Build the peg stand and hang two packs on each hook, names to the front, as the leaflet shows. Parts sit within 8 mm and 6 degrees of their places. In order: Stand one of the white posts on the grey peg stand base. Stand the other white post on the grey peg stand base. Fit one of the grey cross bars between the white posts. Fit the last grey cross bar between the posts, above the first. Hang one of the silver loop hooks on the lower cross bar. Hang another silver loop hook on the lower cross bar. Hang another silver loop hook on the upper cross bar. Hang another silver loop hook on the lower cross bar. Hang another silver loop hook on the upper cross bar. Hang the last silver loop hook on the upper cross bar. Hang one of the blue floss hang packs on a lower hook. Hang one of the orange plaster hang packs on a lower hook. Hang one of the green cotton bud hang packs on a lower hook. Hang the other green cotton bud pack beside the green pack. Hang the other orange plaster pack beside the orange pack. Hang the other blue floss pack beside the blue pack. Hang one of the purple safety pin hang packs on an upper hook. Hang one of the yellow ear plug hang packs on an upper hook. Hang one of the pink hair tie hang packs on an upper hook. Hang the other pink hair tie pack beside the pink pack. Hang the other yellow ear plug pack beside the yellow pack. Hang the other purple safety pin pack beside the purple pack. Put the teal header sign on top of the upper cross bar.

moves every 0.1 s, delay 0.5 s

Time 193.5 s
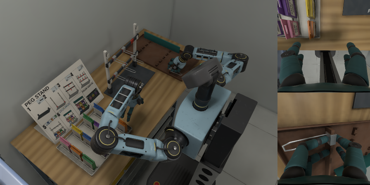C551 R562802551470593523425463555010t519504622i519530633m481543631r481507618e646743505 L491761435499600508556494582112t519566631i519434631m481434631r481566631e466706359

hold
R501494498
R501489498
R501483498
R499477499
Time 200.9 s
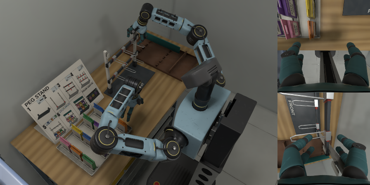C551 R495731549472594518420467551071t519457631i519544631m481544631r481458632e580702517 L491761435499600508556494582112t519566631i519434631m481434631r481566631e466706358

hold
hold
hold
hold
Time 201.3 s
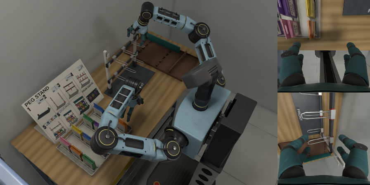C551 R495723535475595520422468554075t519454631i519546631m481546631r481454631e580697515 L491761435499600508556494582112t519566631i519434631m481434631r481566631e466706358

R501498499e499497498 L501498499
R501495499e499493498 L501495499e500496501
R501489499e499489499 L501490499e500491501
R501483499e499484500 L501484499e500484501
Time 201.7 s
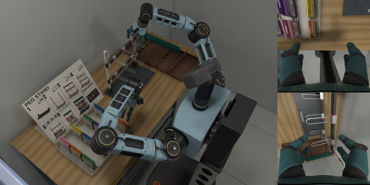C551 R495722533476595520422468554075t519454631i519546631m481546631r481454631e580697514 L491761435499600508556494582112t519566631i519434631m481434631r481566631e466706358

R501478499e499478500 L501478499e500479501
R501473500e498474499 L500472499e500475500
R501467499e497472498 L500467499e500472500
R501467499e497472498 L500467499e500471500
R501469499e497472499 L501469499e500472501
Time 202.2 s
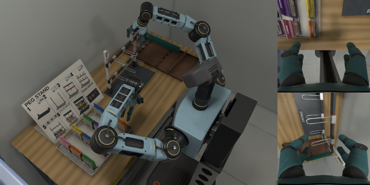C551 R495719533476595520422468554075t519454631i519546631m481546631r481454631e580694514 L491758435499600508556494582112t519566631i519434631m481434631r481566631e466704358

R501472499e498473500 L501472499e500473501
R501472499e498473500 L501473500e500473501
R501472499e498473500 L501472500e500473501
R501473499e499473500 L501473499e500473501
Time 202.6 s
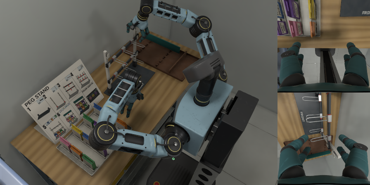C551 R495710533475595520422468554075t519454631i519546631m481546631r481454631e580685514 L491748435499600508556494582112t519566631i519434631m481434631r481566631e466695358

R501472499e498473500 L501472499e500473500
R501471499e498473499 L501472499e500473500
R501472499e498474499 L501472499e500474501
R501473499e498474500 L501474499e500475501
